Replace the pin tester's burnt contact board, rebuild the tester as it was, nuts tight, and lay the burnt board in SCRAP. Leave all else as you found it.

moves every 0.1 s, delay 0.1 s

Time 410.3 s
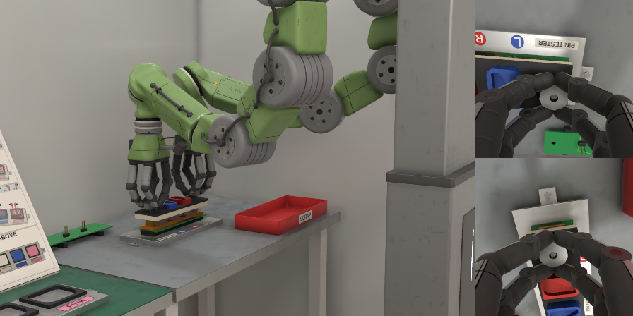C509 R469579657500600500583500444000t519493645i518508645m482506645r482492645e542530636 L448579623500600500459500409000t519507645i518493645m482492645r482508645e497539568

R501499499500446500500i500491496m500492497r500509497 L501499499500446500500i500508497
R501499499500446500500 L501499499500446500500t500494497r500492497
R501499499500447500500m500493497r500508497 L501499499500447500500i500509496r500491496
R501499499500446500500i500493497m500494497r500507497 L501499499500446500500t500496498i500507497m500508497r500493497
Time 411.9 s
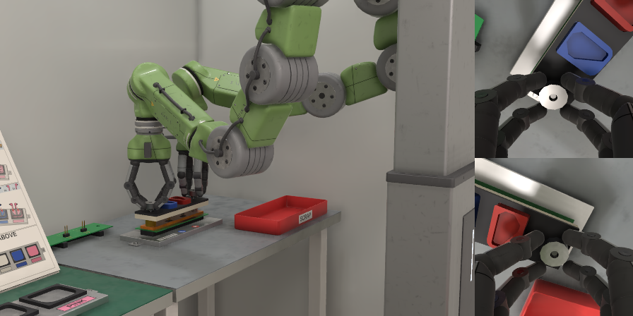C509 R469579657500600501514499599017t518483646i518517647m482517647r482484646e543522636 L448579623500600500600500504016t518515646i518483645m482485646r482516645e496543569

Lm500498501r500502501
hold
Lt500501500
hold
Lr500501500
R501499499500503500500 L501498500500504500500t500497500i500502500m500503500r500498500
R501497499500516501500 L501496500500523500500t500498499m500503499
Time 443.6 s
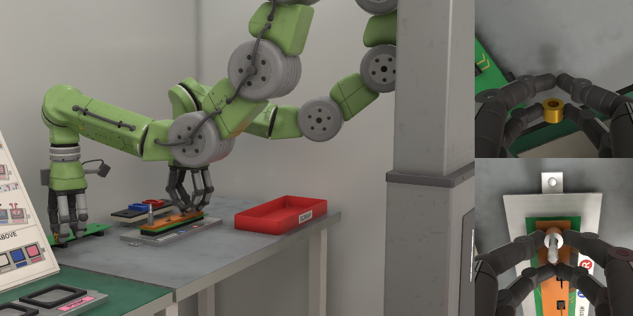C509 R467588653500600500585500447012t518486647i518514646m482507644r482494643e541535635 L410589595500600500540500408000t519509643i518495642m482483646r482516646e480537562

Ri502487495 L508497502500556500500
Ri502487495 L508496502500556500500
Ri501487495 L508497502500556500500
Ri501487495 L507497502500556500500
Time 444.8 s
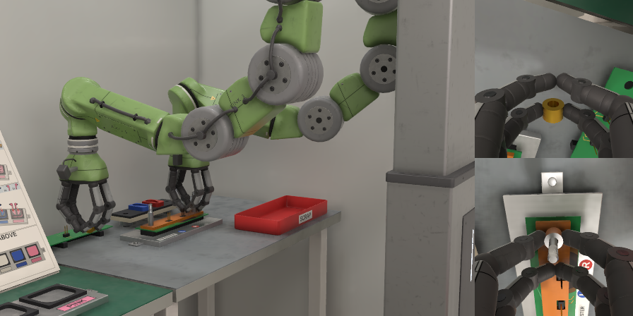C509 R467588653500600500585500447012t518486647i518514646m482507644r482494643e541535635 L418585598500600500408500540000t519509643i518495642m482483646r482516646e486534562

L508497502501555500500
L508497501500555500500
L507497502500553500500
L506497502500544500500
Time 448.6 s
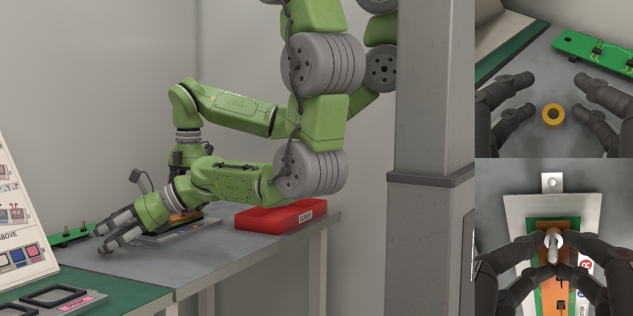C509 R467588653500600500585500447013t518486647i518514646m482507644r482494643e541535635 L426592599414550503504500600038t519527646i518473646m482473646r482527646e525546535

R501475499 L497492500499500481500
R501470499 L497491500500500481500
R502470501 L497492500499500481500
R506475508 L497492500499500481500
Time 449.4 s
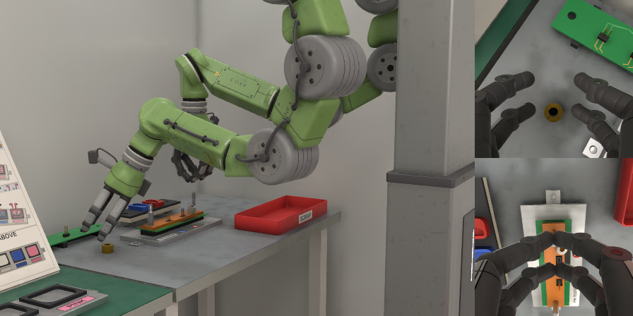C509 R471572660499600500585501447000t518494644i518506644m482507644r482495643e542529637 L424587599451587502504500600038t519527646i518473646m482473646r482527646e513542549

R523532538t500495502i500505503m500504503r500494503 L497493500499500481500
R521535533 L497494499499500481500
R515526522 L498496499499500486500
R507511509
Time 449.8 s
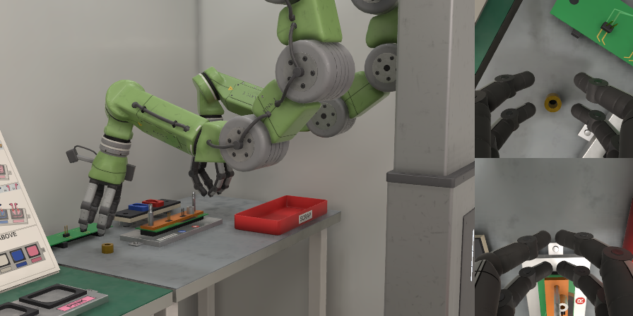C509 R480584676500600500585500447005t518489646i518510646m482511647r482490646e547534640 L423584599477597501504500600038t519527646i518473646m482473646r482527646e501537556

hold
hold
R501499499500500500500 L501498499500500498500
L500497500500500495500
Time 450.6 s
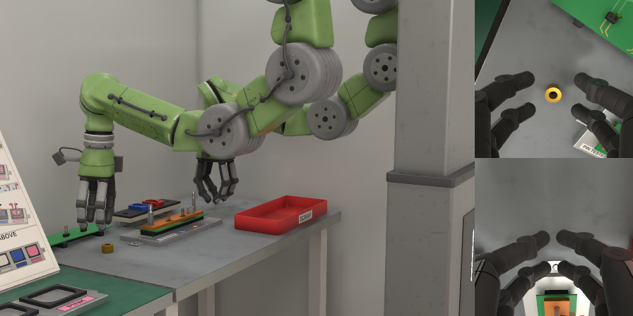C509 R482587678500600500585500447006t518489646i518511647m482511647r482489647e548535641 L423583599496600500504500600039t519527646i518473646m482473646r482527646e491532560

L510493508500472499500
L514490513500460500500
L516489516500453500500
L515489517500451500500
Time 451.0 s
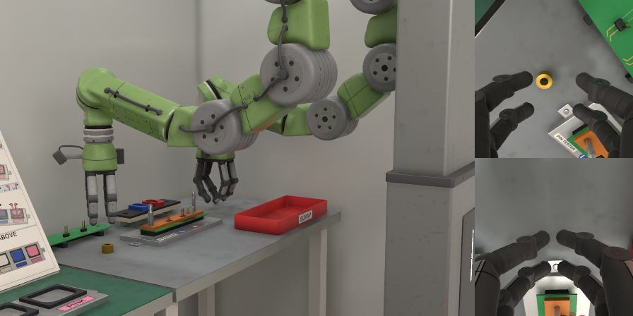C509 R482587678500600500585500447006t518489646i518511647m482511647r482489647e548535641 L426580603500600500467500594042t519529646i518471646m482471646r482529647e490532562

L515489516500450500500
L515489516500450500500
L516489516500450499500
L516489516501450499500
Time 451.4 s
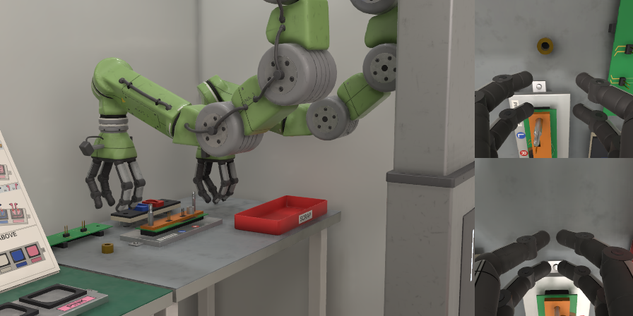C509 R481587678500600500585500447006t518489646i518511647m482511647r482489647e548535641 L432576610499600500413500549042t519529646i518471646m482471646r482529647e492533564

L516492516500449500500
L516495517500448500500
Re499501501 L516497517500449500500e503498507
L516498516501449499500e504498506
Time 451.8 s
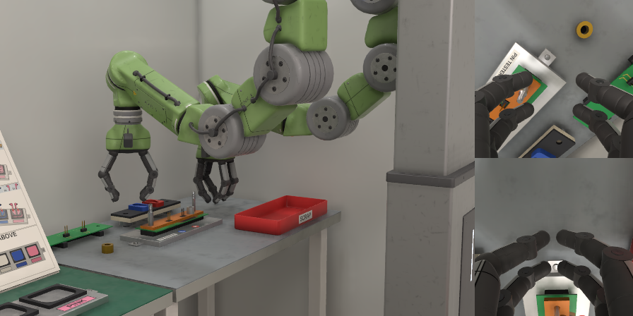C509 R482587678500600500585500447006t518489646i518511647m482511647r482489647e548535641 L438573617499600500402499479042t519529646i518471646m482471646r482529647e493534568

L516500516501449499500e502499506
L516500516500448500500e503500507
L516499517500448500500e503499508
L517499516500448500500e503499507
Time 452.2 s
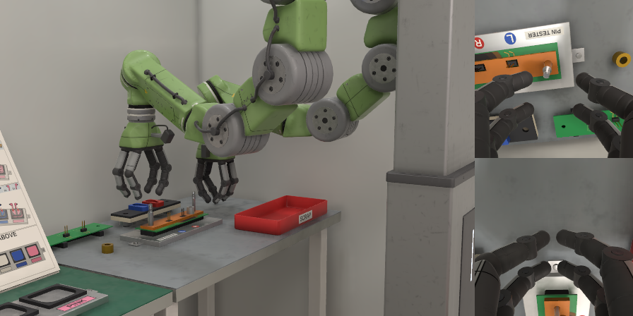C509 R481587678500600500585500447006t518489646i518511647m482511647r482489647e548536641 L445572624500600500441500419042t519529646i518471646m482471646r482529647e495534570

L516500516501449499500e502500507
L516499516501449500500e502500507
Re500496500 L516503516501449500500
L515506516500449500500
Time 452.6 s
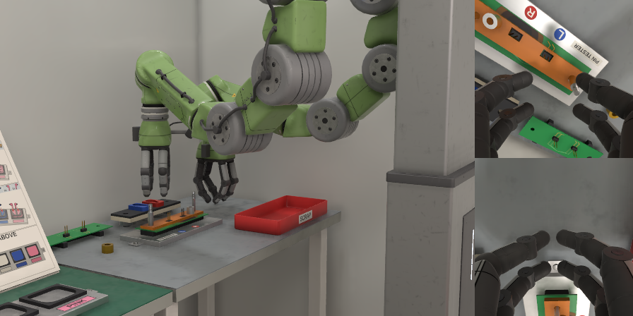C509 R482587678500600500585500447006t518489646i518511647m482511647r482489647e548536641 L451573631500600500511500401042t519529646i518471646m482471646r482529647e496534573

L515511515500451499500
L513513514501456500500
L510512510501467500500
L507507506501478500500
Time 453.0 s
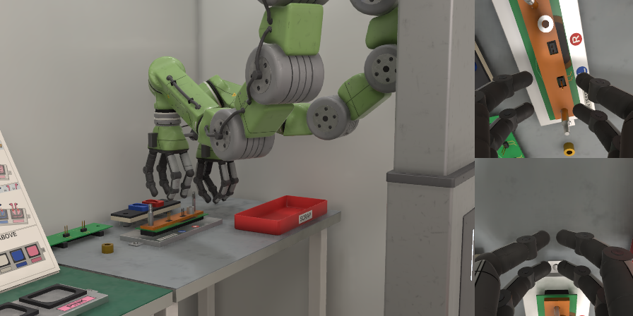C509 R482587678500600500585500447006t518489646i518511647m482511647r482489647e548535641 L457577638500600500572500431042t519529646i518471646m482471646r482529647e497537576

L504503502501489500500
hold
hold
L500499499500500500500
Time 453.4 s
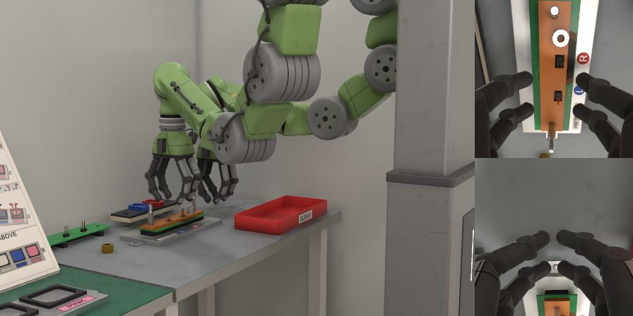C509 R482587678500600500585500447006t518489646i518511647m482511647r482489647e548535641 L459579640500600500585500447042t519529646i518471646m482471646r482529647e498539577

Rt500497500i500503500m500503500r500497500
Rt500492500i500509500m500508500r500492500
Rt500490500i500511500m500511500r500490500
Rm500508500r500492500
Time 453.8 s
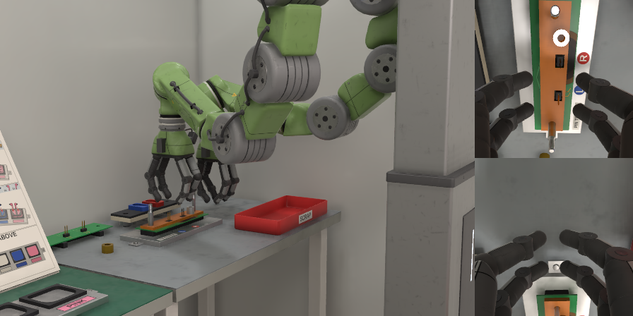C509 R482587678500600500585500447016t518484646i518516647m482516647r482484646e548535641 L459579640500600500585500447042t519529646i518471646m482471646r482529647e498539577

hold
hold
hold
hold
R499495496500497500500 L497498493
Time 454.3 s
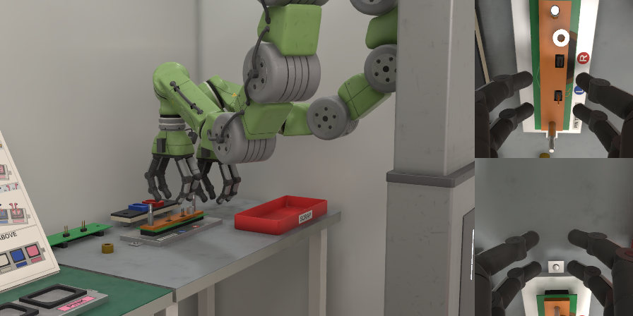C509 R482587678500600500585500447028t518478646i518522647m482522647r482478647e548535641 L459579640500600500585500447042t519529646i518471646m482471646r482529647e498539577

R497490491500493500500 L492497486
R495481483500486500500 L485495474
R492474477500480500500 L479493464
R490470472500475500500 L474492457
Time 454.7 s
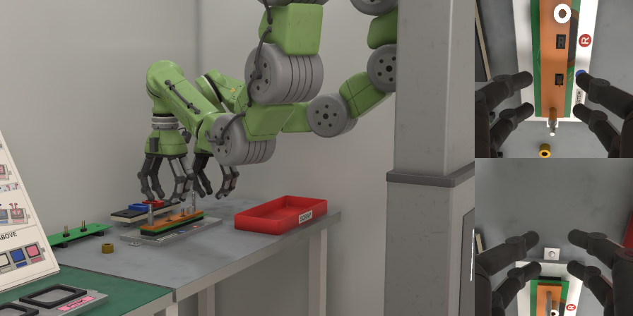C509 R480582674500600500591500460028t518478646i518522647m482522647r482478647e548534640 L454578633500600500585500447042t519529646i518471646m482471646r482529647e498539574

R488472469500473500500 L472491455
R488478466500470500500 L472492455
R487485465500469500500 L472492456
R487491465500468500500 L473492457
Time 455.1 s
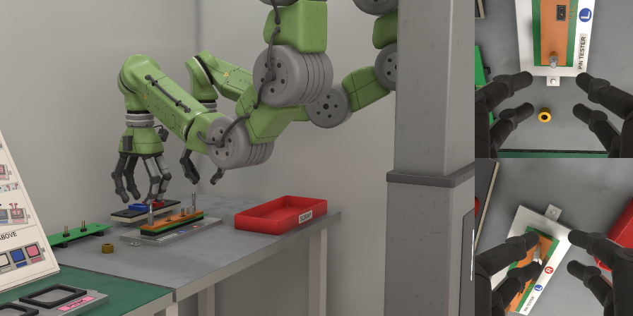C509 R475572661500600500600500499028t518478646i518522647m482522647r482478647e546528637 L443574614500600501585500447042t519529646i518471646m482471646r482529647e496539566

R487496467500469500500 L476492460
R490504473499475500500 L482494470
R494513481499483500500 L489496481
R498517490499491501500 L495498491
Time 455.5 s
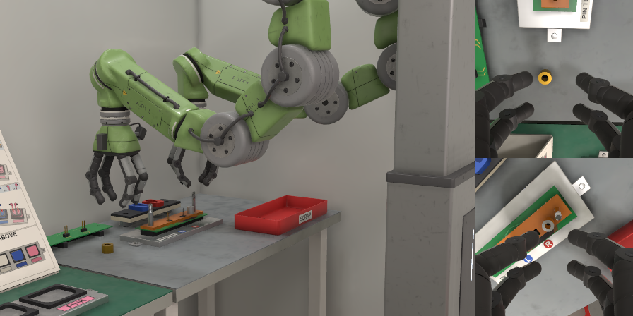C509 R470572648500600500593499538028t518478646i518522647m482522647r482478647e544526634 L433572600500600501585500447042t519529646i518471646m482471646r482529647e494537560

R500515497500497501500
R501509500
hold
hold
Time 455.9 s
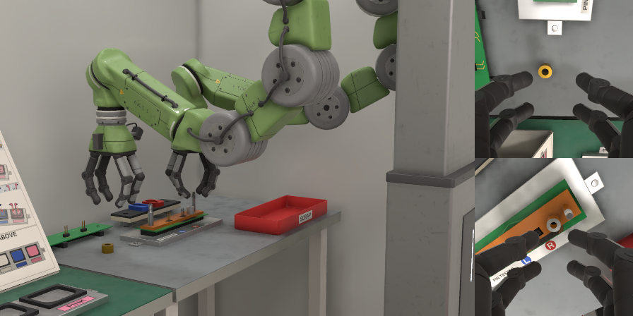C509 R469577647500600500590500543028t518478646i518522647m482522647r482478647e544528633 L433571598500600500585500447042t519529646i518471646m482471646r482529647e494536560

hold
R501504500
R501511501
R501519501
R501522501
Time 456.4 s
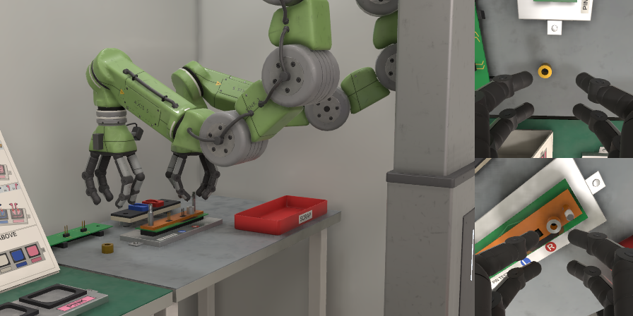C509 R469580647500600500591500542028t518478646i518522647m482522647r482478647e544529633 L433572598500600500585500447042t519529646i518471646m482471646r482529647e494536560

R501519500
R501512500
R501506499
hold
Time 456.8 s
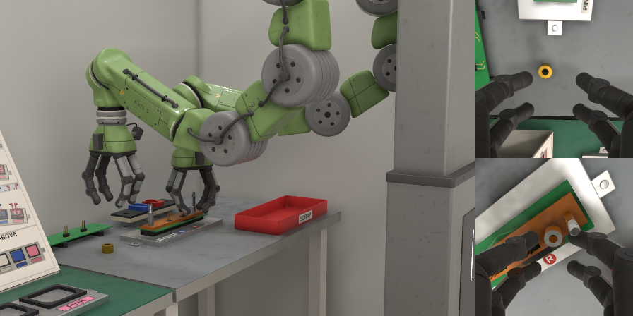C509 R469587647500600500591500542028t518478646i518522647m482522647r482478647e545532633 L433572599500600500585500447042t519529646i518471646m482471646r482529647e494536560

hold
Rt500502500i500497500m500496500r500503500
Rt500508500i500491500m500494500r500508500
Rt500510500i500489500r500510500
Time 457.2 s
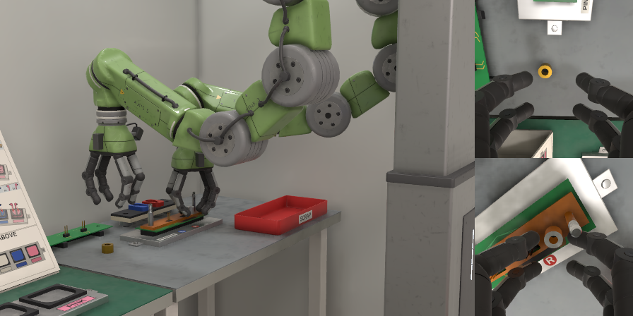C509 R469588647500600500591500542025t518480646i518521647m482520647r482480647e545532633 L433572598500600500585500447042t519529646i518471646m482471646r482529647e494536560

Rt500505500i500494500m500494500r500505500
Rt500499500i500499500m500494500r500505500
Rt500503498i500493497m500495498r500504498
Rt500508497i500489495m500492496r500508496
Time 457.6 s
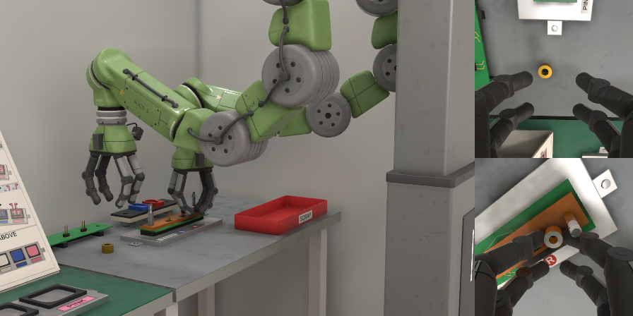C509 R469588647500600500591500542015t518484647i518515648m482513647r482488647e545532633 L433571598500600500585500447042t519529646i518471646m482471646r482529647e494536560

Rt500511496i500485494m500490495r500511495
hold
hold
R501496500
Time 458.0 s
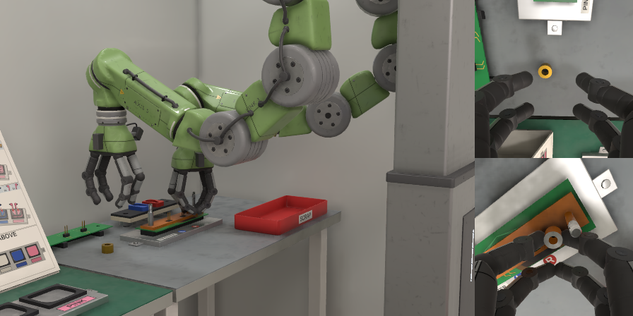C509 R469588647500600500591500542012t518486646i518514646m482507644r482494643e545532633 L433572598500600500585500447042t519529646i518471646m482471646r482529647e494536560

R501491500
R501483500
R501476500 L502500501
R501472500 L505500506
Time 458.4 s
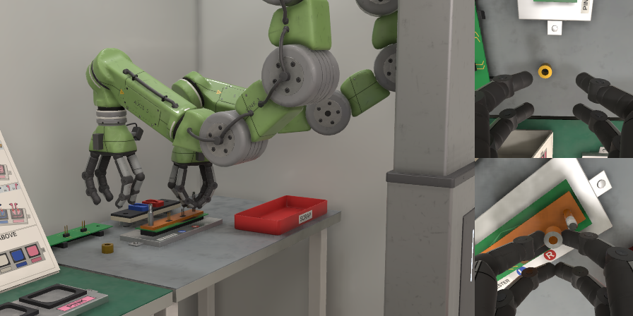C509 R469583647500600500591500542012t518486646i518514647m482507644r482494643e545531633 L433572598500600500585500447042t519529646i518471646m482471646r482529647e494536560

R501471500e497494501 L509501512e503498504
R501472499e496499501 L516503524e505496506
R502476503e495501501 L523506535e507496510
R511488520 L528507542e506499513
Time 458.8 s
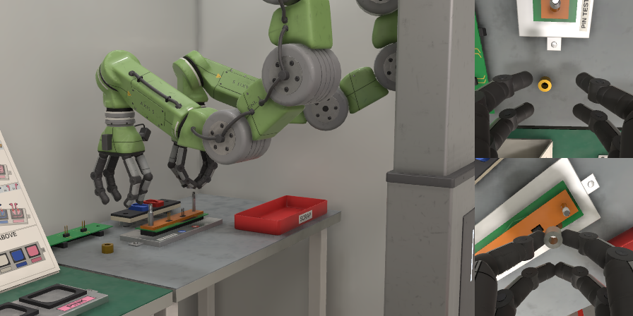C509 R470572647499600500591501542012t518486646i518514647m482507644r482494643e544529633 L437573606500600500585500447042t519529646i518471646m482471646r482529647e495536561

R521501538 L529507544
R527513545 L530507544
R526520544 L530507544
R524527541 L528507542
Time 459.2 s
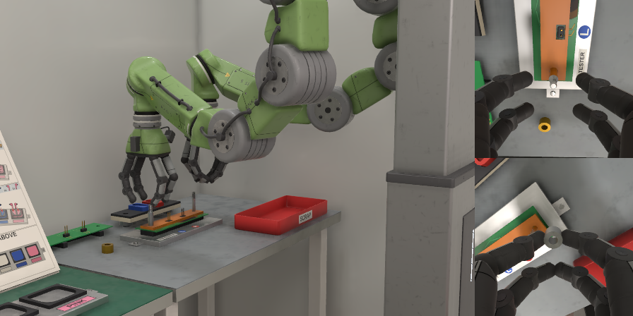C509 R477573662499600500591501542012t518486646i518514647m482507644r482494643e547530636 L449576624500600500585500447042t519529646i518471646m482471646r482529647e497536568

R522531538 L526506539
R520532534 L519504528
R517532529 L513502518
R511529516
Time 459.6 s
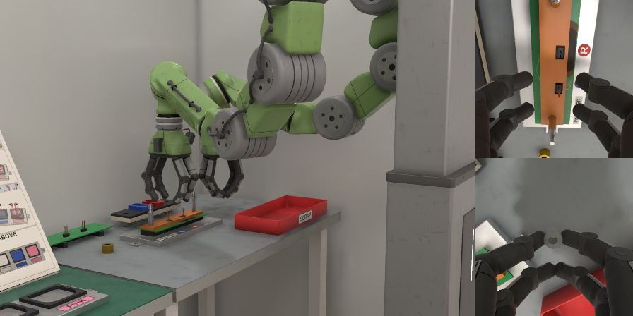C509 R486586678500600499591500542012t518486646i518514647m482507644r482494643e552535639 L458579639500600500585500447042t519529646i518471646m482471646r482529647e498536575

R504524505 L502499501
R500515499
R500508498t500507497i500490496m500496498r500503498
Rt500503499i500496499m500499499r500501499 L500500499
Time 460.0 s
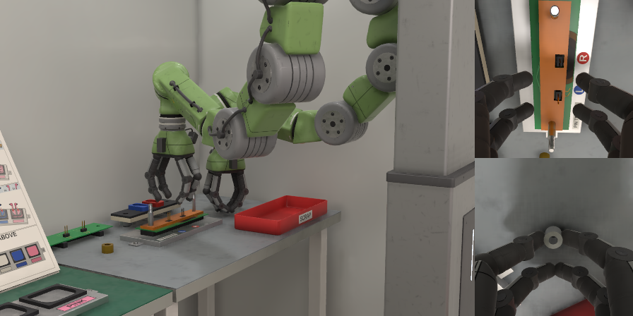C509 R488595681500600500591500542012t518486646i518514647m482507644r482494643e553538639 L459579640500600500585500447042t519529646i518471646m482471646r482529647e498536576

Rt500499500i500501500m500501500r500499500e499484501
R500499500t500499500i500501500r500499500
Rt500498500i500502500m500502500r500498500 L501499499
Rt500498500i500502500m500503500r500498500
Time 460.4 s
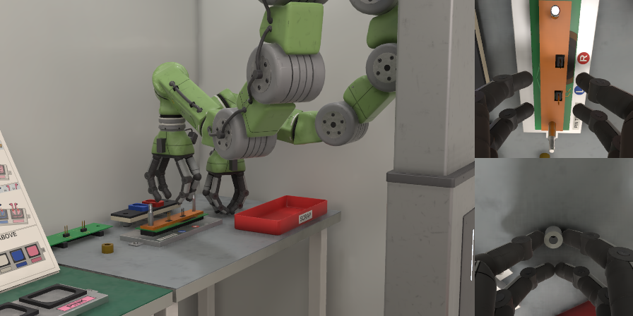C509 R488596681500600500591500542016t518484647i518516647m482508644r482493643e553538639 L459579640500600500585500447042t519529646i518471646m482471646r482529647e498536577

Rt500495500i500505500m500508501r500492501
Rt500495500i500505500m500510502r500489502
Rm500509502r500489502
Rm500506502r500493502
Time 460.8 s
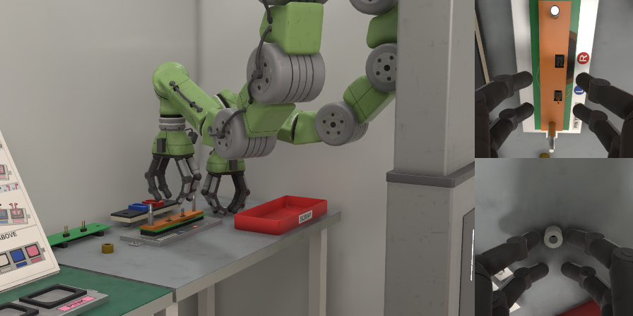C509 R488596681500600500591500542026t518479647i518520647m482516645r482484645e553538639 L459579640500600500585500447042t519529646i518471646m482471646r482529647e498536576

Rm500504501r500496501
hold
hold
Rr500499500 L500504499
L500510499
